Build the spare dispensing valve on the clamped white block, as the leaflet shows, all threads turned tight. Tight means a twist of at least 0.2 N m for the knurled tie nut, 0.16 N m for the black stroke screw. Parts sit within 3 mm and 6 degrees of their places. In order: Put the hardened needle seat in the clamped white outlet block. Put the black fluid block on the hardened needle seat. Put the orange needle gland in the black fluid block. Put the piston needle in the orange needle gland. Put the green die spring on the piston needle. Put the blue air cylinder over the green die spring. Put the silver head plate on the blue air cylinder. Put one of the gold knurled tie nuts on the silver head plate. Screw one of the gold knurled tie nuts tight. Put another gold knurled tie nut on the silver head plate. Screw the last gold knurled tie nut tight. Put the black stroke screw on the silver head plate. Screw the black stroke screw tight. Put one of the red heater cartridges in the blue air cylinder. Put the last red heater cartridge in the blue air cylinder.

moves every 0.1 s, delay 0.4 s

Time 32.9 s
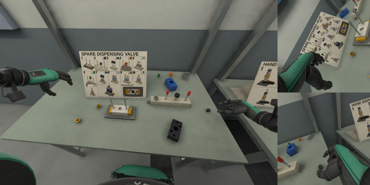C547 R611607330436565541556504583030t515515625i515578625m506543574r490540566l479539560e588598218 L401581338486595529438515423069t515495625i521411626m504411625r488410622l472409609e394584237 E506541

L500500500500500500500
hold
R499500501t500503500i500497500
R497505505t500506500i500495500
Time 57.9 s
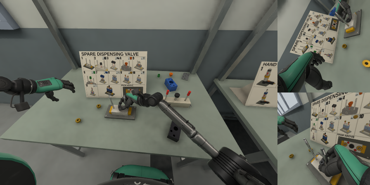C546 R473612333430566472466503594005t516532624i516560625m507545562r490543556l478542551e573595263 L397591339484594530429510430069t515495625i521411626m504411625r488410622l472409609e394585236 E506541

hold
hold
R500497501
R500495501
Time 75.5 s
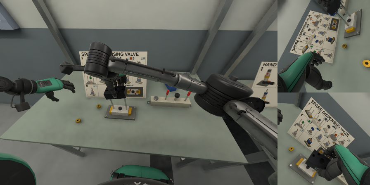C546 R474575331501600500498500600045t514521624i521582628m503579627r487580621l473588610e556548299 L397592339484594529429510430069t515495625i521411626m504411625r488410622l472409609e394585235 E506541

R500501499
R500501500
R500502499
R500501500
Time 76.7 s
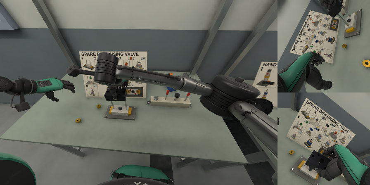C546 R474579332491600502504498600045t514520624i521582628m505579627r488580621l473588610e561549299 L397592339484594530429510430069t515495625i521411626m504411625r488410622l472409609e394585235 E506541

R500498499
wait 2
R500508500
R500518499
R501525499
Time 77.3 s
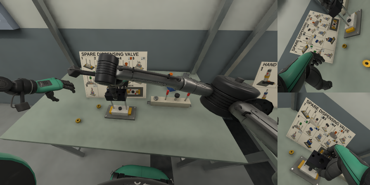C546 R474579332491600502504498600045t514520624i521582628m504578626r487579621l473588610e561549299 L397592339484594530429510430069t515495625i521411626m504411625r488410622l472409609e394585235 E506541

R501525500
R501526500500500501500
R500527500e503510497
R500528500t501527492r500499501e503509497
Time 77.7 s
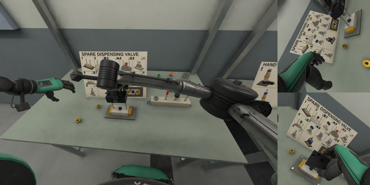C546 R474584332491600502504498600045t515520624i521582628m504578626r487579621l473588610e561551298 L397592339484594530429510430069t515495625i521411626m504411625r488410622l472409609e394585235 E506541

R500526500e502510497
R500521500501500501500e502509497
R500516500r501500500
R500510500
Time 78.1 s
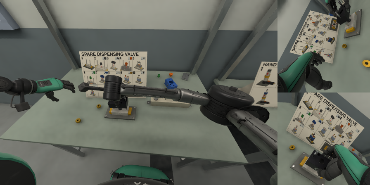C546 R474596332491600502504498600045t515520624i521581628m504578626r487579621l473588610e562556297 L397592339484594530429510430069t515495625i521411626m504411625r488410622l472409609e394585235 E506541

R500507500
Rr500498499
Rt501527493m500480494r499496499
Rm500479493r499497499
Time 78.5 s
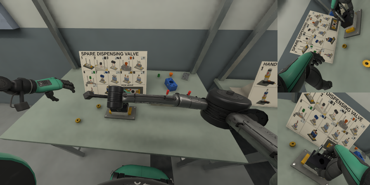C547 R474604332490599503503497600045t515520624i521581628m504578626r488579622l473588610e563559296 L397591339484594530429510430069t515495625i521411626m504411625r488410622l472409609e394585235 E506541

R500502500r500499500
R500499500
hold
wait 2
R500499500
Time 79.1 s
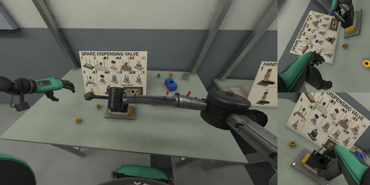C546 R474605332490599503503497600045t515519624i521581628m503578626r487578621l473588610e563560295 L397591339484594530429510430069t515495625i521411626m504411625r488410622l472409609e394585235 E506541

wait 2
R500499500
Rt500526493m501483495
R500501500500500500500t500513498m501490498r500499500
R500503500t500499500m500499500r500501500l500501500
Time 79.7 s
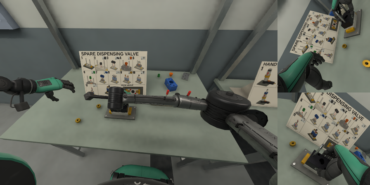C547 R474605332490599503503497600045t515519624i521581628m503578626r488579622l473588610e563560295 L397591339484594530429510430069t515495625i521411626m504411625r488410622l472409609e394585235 E506541

R500503500i500501500m500501500
R500503500t500499500i500502501m500502500r500502500l500502499
R500496500500501500500t500499500i500503501m500502500r500503500l500502499
R500485500t500498500i500504501m500503500r500504500l500504499
R500469500t500491499i500510499m500507499r500506500l500502499
R500454500t500491500i500511498l500501500e498480507
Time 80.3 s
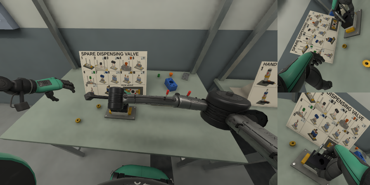C546 R474605332490599503503497600048t515517625i521581628m503579626r488579622l473589609e563560295 L397591339484594530429510430069t515495625i521411626m504411625r488410622l472409609e394585235 E506541

R501445500i500510497m500503499e497475508
R502442500i500506498l500499501e497475507
R512446501502497499500i500503498l500498501e509477505
R526453503505492498500i501505498l500497501e526480501
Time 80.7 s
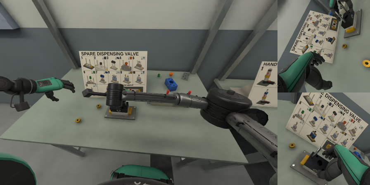C547 R474599332490599503504497600057t515513624i521588629m503583626r488584622l472592608e563558296 L397591339484594529429510430069t515495625i521411626m504411625r488410622l472409609e394585235 E506541

R541461505508490498500i501502498e543485495
R548467505509488498500i500503498e553488488
R551471506510487498500i500497498e556490482
R551471506510487498500i500496499
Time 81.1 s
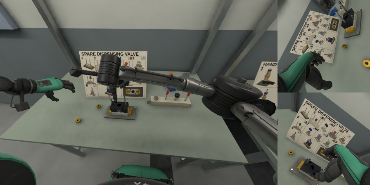C547 R476576332490599504503496600068t515507625i520593628m503586625r488587622l472591609e563548299 L397592339484594530429510430069t515495625i521411626m504411625r488410622l472409609e394585235 E506541

R551472506509487497500i500495499
R552474506508487496500i500496500
R553476507507487495500i500496500
R554478507506486495500e544492459
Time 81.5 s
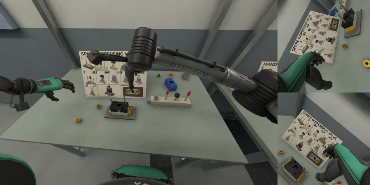C547 R494561335491598515486484598069t515507625i521594626m503586625r488587622l472589609e583543295 L397591339484594530429510430069t515495625i521411626m504411625r488410622l472409609e394585235 E506541

R554480507505486494500e540492457
R555481507505486494500e533492457
R553484507504487493500
R551486507503488493500
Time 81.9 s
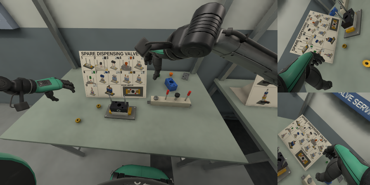C547 R516550338492596526467473590065t515507625i521588625m503586625r488587622l472589609e605540282 L397591339484594530429510430069t515495625i521411626m504411625r488410622l472409609e394585235 E506541

R541490506501490494500
R529493504501493495500
R516496502500496497500
R506498501500498498500
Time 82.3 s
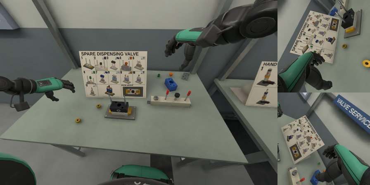C547 R538542341495595532447471580065t515507625i521586625m503586625r488587622l472589609e619537265 L397591339484594530429510430069t515495625i521411626m504411625r488410622l472409609e394585235 E506541

R501500501
hold
R500500500
hold
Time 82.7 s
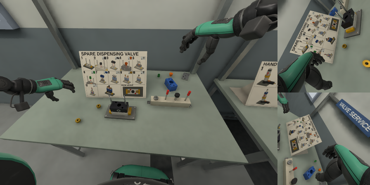C547 R551539343498594533437473573065t515507625i521586625m503586625r488587622l472589609e623536258 L397591339484594530429510430069t515495625i521411626m504411625r488410622l472409609e394585235 E506541

B500500501
B499498508
B499493519
B498489533
B497485545
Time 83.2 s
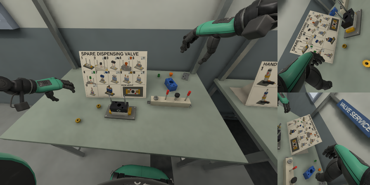C547 R552539343498595533436474573065t515507625i521586625m503586625r488587622l472589609e623536258 L397591339484594530429510430069t515495625i521411626m504411625r488410622l472409609e394585235 E506541

B497481557
B497478566
B496476573
B496474577
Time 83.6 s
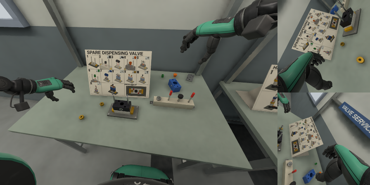C547 R552539343498595533436474573065t515507625i521586625m503586625r488587622l472589609e623536256 L397591339484594529429510430069t515495625i521411626m504411625r488410622l472409609e394585237 E506541

B496473579
B496474579
B496475576
B497477571
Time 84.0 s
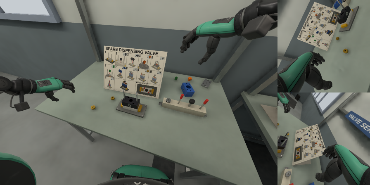C547 R552539343498595533436474573065t515507625i521586625m503586625r488587622l472589609e623536255 L397591339484594529429510430069t515495625i521411626m504411625r488410622l472409609e393585239 E506541

B497479562
B497483552
B497486541
B498491529
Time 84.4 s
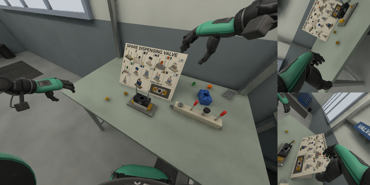C546 R552539343498595533436474573065t515507625i521586625m503586625r488587622l472589609e622536256 L397591339484594530429510430069t515495625i521411626m504411625r488410622l472409609e393585239 E506541

B499495515
hold
hold
hold
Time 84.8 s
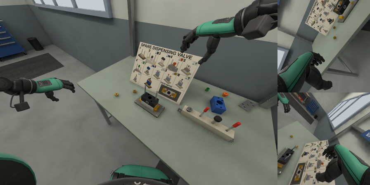C547 R552539343498595533436474573065t515507625i521586625m503586625r488587622l472589609e622536257 L397591339484594530429510430069t515495625i521411626m504411625r488410622l472409609e394585237 E506541

hold
hold
R500503500e499506502 L500503500
R500509501e499517505 L500509500e499507500
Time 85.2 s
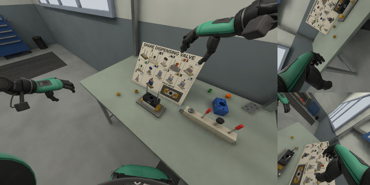C547 R552539343498595533436474573065t515507625i521586625m503586625r488587622l472589609e623536258 L397591339484594530429510430069t515495625i521411626m504411625r488410622l472409609e394585235 E506541

R500518501499500500500e498528508 L500518500e498515500
R500525502e499535509 L500524501499500500500e499522500
R500529502e499537507 L500528501e501524500
R501527501e500534506 L500527500e501523499
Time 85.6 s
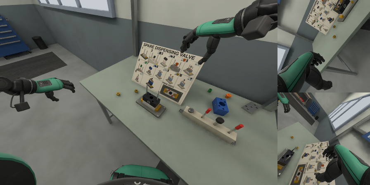C547 R552539343498594533436474573065t515507625i521586625m503586625r488587622l472589609e623536258 L397592339484594530429510430069t515495625i521411626m504411625r488410622l472409609e394584235 E506541

R500523499e500531506 L500523499e501523499
R500520499e500529507 L499521499e500523501
R500521500e500530508 L500521500e501523501
R500521501e500529508 L500521500e501523501
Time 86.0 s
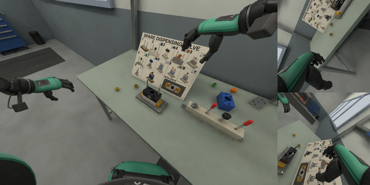C549 R551541340498595532436474573065t515507625i521586625m503586625r488587622l472589609e622540257 L397593335484595528429509430069t515495625i521411626m504411625r488410622l472409609e394582231 E506541

R500520500e500528508 L500520500e501523502
R500519499e500529508 L499520500e501523502
R501519499e500530509 L499519500e501523502
R500516499e499529511 L500516500e500523502
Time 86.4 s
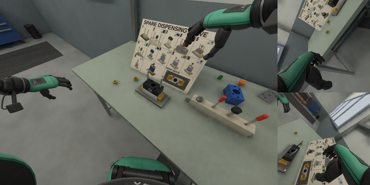C551 R551539335498595532436474573065t515507625i521586625m503586625r488587622l472589609e622542255 L396591330484595529429510430069t515495625i521411626m504411625r488410622l472409609e394581226 E506541

R500510498500500500500e498526514 L500510499e499521504
R500502498501500500500e498516510 L500503499501500500500
hold
L500498500
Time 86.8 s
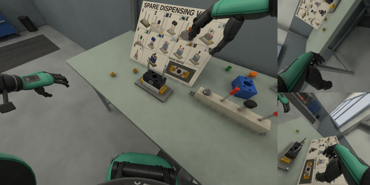C554 R551536330498595532436474573065t515507625i521586625m503586625r488587622l472589609e621543254 L395589325484594529429510430069t515495625i521411626m504411625r488410622l472409609e394580221 E506541

hold
L500501500
R500501501 E498499
E482484
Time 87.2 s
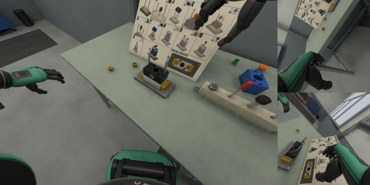C556 R550531327498594533436473572065t515507625i521586625m503586625r488587622l472589609e620544255 L395584322484594530429510430069t515495625i521411626m504411625r488410622l472409609e394580219 E506541

E454459
E428436
E418427
E432440
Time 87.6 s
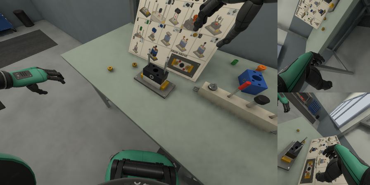C556 R550532327498594533436474572065t515507625i521586625m503586625r488587622l472589609e620544255 L395584322484594530430510430069t515495625i521411626m504411625r488410622l472409609e394580219 E506541

hold
hold
hold
hold
